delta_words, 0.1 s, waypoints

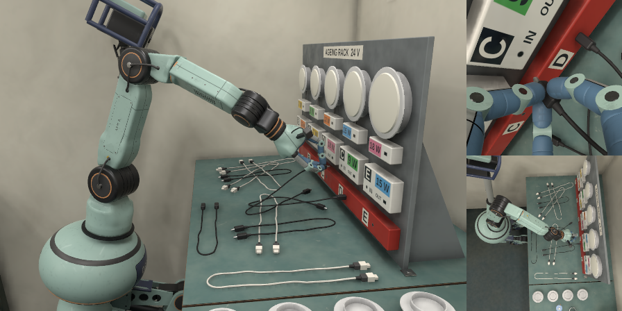R 227 312 930, 76 65 5, -64 76 -7, 6, tips 0 -8 142, 12 5 144, -11 4 144. Base. Camera 1252, -1 29 96, 100 4 0

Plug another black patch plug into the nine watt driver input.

R right 22 up 2 near 5 cw 1 tipright 1 close 6t500503499i479496488m520497489 B500500500
